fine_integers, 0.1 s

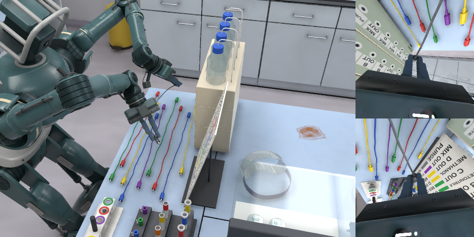R 462 -47 135, 54 -36 -76, 75 61 24, 12. L 465 284 133, 54 37 -76, -74 63 -23, 12. Base. Camera 757 -1024 1048, -17 75 -64, 98 21 0
46221,-4727,13479,11407,21528,-975,1214,46503,28387,13285,-11099,21623,1087,1180,0,0,0

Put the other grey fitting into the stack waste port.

46340,-3120,13571,10013,22069,207,0,46502,27008,13472,-9628,22114,-264,0,4,1,0
